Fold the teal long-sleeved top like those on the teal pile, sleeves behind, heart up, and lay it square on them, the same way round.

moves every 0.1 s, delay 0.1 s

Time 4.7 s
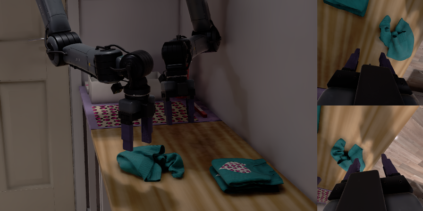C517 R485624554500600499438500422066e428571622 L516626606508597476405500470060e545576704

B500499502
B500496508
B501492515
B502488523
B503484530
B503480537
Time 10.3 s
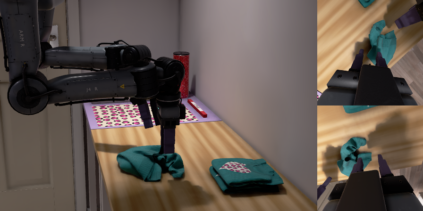C517 R504631563500600500511500401046e419582537 L497626601525592470432495427039e399580648

R492506496500505500500 L502501488499508499500
R498502499500501500497 L501500496e507502502
R500501501500500500500 L501500500500501500495e507502505
R495504498500503500500 L502500493499506500500e509500494
R490508494500506500500 L503500484498511499500e510499486
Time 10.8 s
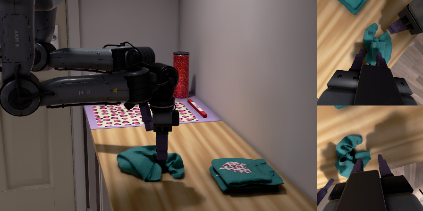C517 R501634562500600500503500400046e415582535 L498627595522591466423495436039e403581644

R492506495500505500500 L502500486499508499500e507499489
R497502498 L501500495e502500496
Le500500499
R500500500
hold
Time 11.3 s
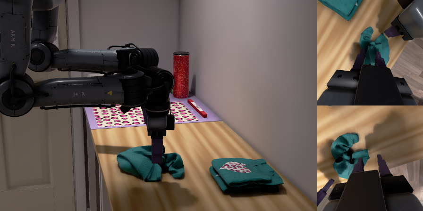C517 R498636560500600500497500400043e412582533 L499627591519591463417495445034e406580640

hold
hold
R500510502 L502507498
R500520504 L503514496
R500523504 L504517495
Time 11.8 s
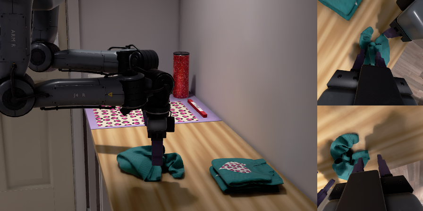C517 R498639561500600500497500400043e412582533 L499629590519591463417495445034e407581641

R499522505 L504517495
R500522505 L503516494
R500521504 L503515495
R500516503 L503512496
R499511502 L502507497
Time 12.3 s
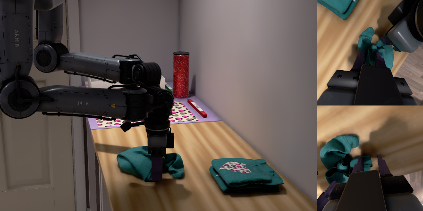C517 R498651563500600500497500400043e415582529 L501638587519591463417495445034e412582647

R499509501 L501505498
R500508501 L501504498
hold
L500501500
hold
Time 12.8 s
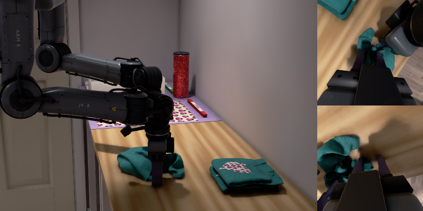C517 R498654564500600500497500400042e416582529 L502640586519591463417495445034e413582648

hold
hold
R499504500499500500494 L499500500500500500496
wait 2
L500500501
hold
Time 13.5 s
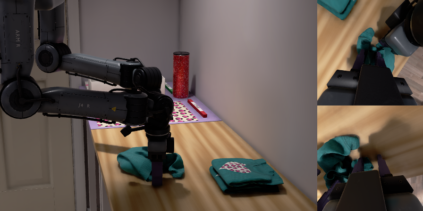C517 R498654564500600500497500400042e416582529 L502640586519591463417495445030e413582648

L500500500
R498504499499501500495 L500500500500500500496
L500500500
R498504498499500501495 L500500500500500500495
hold
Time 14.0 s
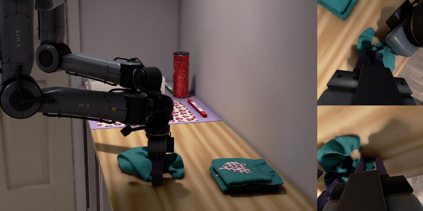C517 R498654564501600501496501400032e416582529 L502640586519591463417495445026e413582648

R498504498499500500494 L500501499500500500496
hold
hold
R498504498499500501491 L499500500500500500496
L499500500500500500494
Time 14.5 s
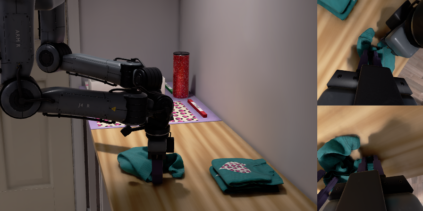C517 R498654564501600501497501400021e416582529 L502640586519591463417495445017e414582648

R498504498499500500503 L499501500
R498503498499500500497 L500501500500500500497
hold
L500500499500500500504
hold
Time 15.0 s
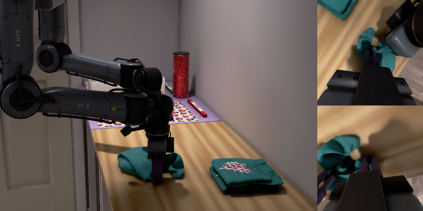C517 R498654564500600501497501400013e416582529 L502641586519591463417495445006e414582648

hold
hold
R499503499499500501497 L499500501500500500497
R499503499499500501497 L499501500500500500496
L500501500
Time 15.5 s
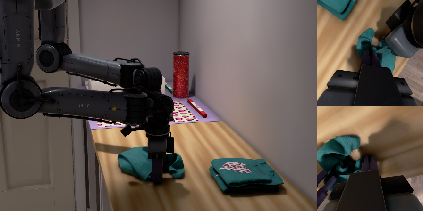C517 R498654564500600500497500400005e416582529 L502641586519591463417495445010e414582648

hold
L500500500500500500504
R498503499500500500503
R499503499500500500495 L499500500500500500495
hold
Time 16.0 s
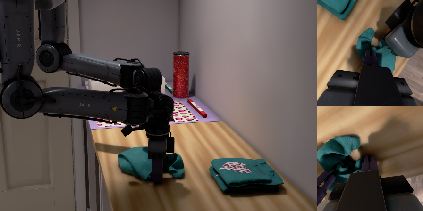C517 R498654564500600501497501400005e416582530 L502641586520591463417495445004e414582649

L500501500
hold
R498503499 L500500500
hold
hold
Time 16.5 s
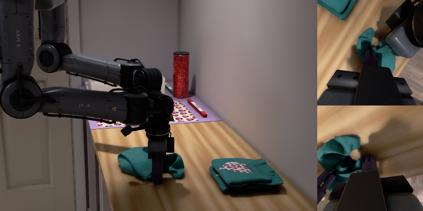C517 R498654564500600501497501400003e416582529 L502641586519591463417495445003e414582649

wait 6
Le509501511
Le518501522
Le522500525
Le523499525
Le525497525
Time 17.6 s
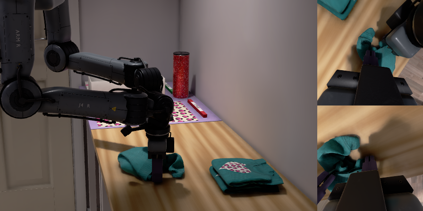C517 R498654564500600500497500400003e416582529 L502641586520591463417495445003e420582656

Le526495525
Le527493524
Le528491523
Le530489523
Le531487521
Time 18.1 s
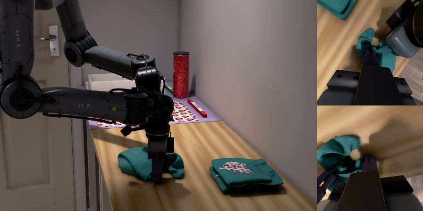C517 R498654564500600500497500400003e416582529 L502641585520591463417495445003e435579670

L500500501e530486519
R499501499499501500500 L500499502e528485517
R498492499499505500500 L497493506e516489515
R498480499500510500500 L495486510
R498474499500512500500 L493483512
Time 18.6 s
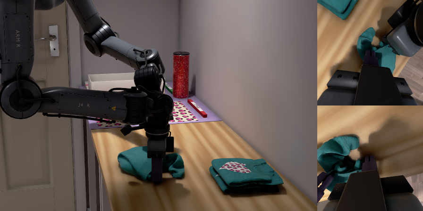C517 R498652564500600500493500400002e416582529 L502639587519591463417495445003e449572680

R499474499500512500500 L494483513
R500473499500512500500 L496483512
R499474500500512501500 L495484513500501500500
R497479504500514501500 L492485514500503500500
R496483508500516500500 L490488516500505499500
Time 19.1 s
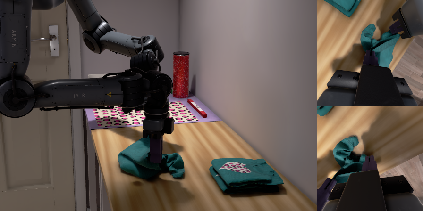C517 R497638563500600500471500404002e412582531 L498630594519591462416495445003e447571687

R496485509500517500500 L490489516500506499500
R496485508500517500500 L490489516499506499500e500489521
R496485509500517500500 L491489516499506499500e501487522
R496485510500517500500 L490489517500506499500
R496485509500517500500 L489489516500506499500
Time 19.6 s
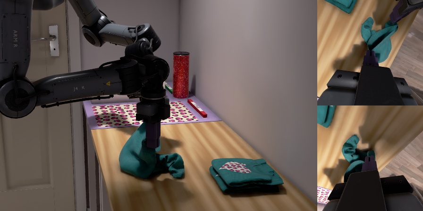C517 R495629568500600500442500419002e413582530 L493623603517590459411496454003e445566697

R496484509500517500500 L490490516499506499500
R496485509500517501500 L490490516499506499500
R496485509500517500500 L490489517500506499500
R496485509500517500500 L490489517500507499500
R496485509500517500500 L490489516499507499500
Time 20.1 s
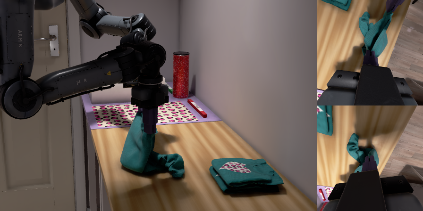C517 R493620573500600500419500442002e416582527 L487617612514589457406498465003e442560707

R496485510500517500500 L490489516499506499500
R496484509500517500500e508500501 L490489516500506499500
R496484509500517501500 L490489516500506500500
R496486509500515501500 L491490516500506500500
R498491505500509500500 L495493510
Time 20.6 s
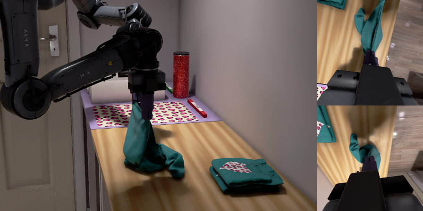C517 R490611578500600500404500471002e421582526 L482611621510589455403499476003e438553717

L498498503
hold
hold
hold
hold
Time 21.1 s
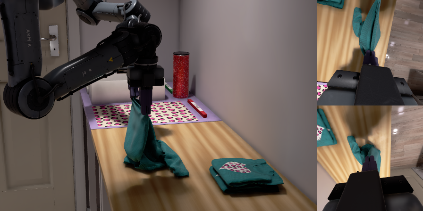C517 R490609579500600500402500479002e422582526 L481609623509588454402500479003e437550719

hold
hold
R500498500 L500498500
R500493500e501492499 L500492500e498492501
R500486500e500484499 L500485500e498484501
R500480500e500479500 L500480501e499478501
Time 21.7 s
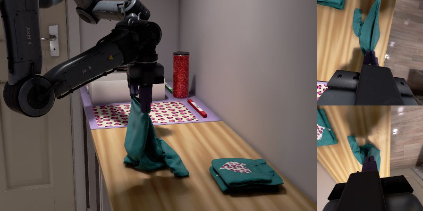C517 R490607579500600500402500479002e423581526 L480606623509588454402500479003e437549719

R500476500e501479500 L500476501e500477501
R500472500e502479500 L500473500e501476501
R501475500e501479500 L500476500e501478501
R500478500e501479500 L500478500e500478501
R500480500e500479500 L500479500e499478501
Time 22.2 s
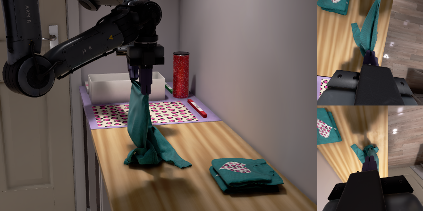C517 R490592580500600500402500479002e423567526 L480592623509588454402500479003e438534719

R500479499e500479500 L500479500e499478501
R500479499e500479500 L500480500e499479501
R500480500e500479499 L500480500e499479500
R500479500e500479500 L500478500e499479501
R500479500e500479500 L500478500e499479501
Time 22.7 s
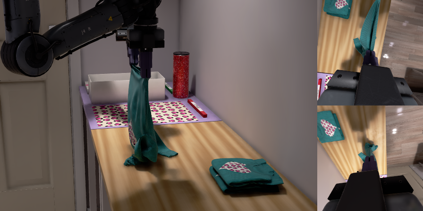C517 R490582579500600500402500479002e423557526 L480582623509588454402500479003e438525719

R500481500e499479500 L501481500e499479501
R500486500e498480499 L500487500e497481500
R500493500e498488499 L500493500e497489500
Re500497499
hold
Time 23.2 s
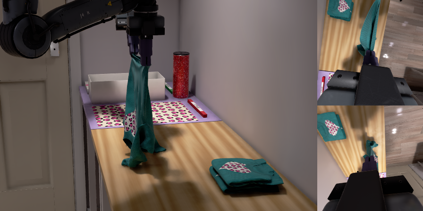C517 R490574580500600500402500479002e422547526 L481574623509589454402500479003e437515719

hold
hold
hold
hold
hold
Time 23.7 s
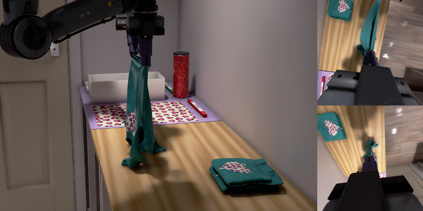C517 R490574579500600500402500479002e423547526 L481574623509589454402500479003e437515719

hold
hold
hold
hold
hold
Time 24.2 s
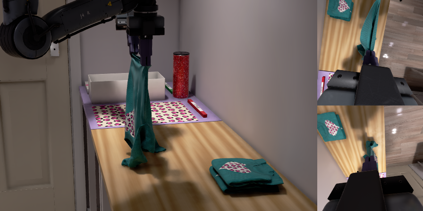C517 R490574580500600500402500479002e423547526 L481574623509589454402500479003e437515719

hold
hold
hold
hold
hold
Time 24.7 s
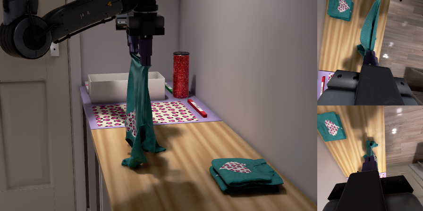C517 R490574580500600500402500479002e423547526 L481574623509589454402500479003e437515719

hold
hold
hold
hold
hold
hold
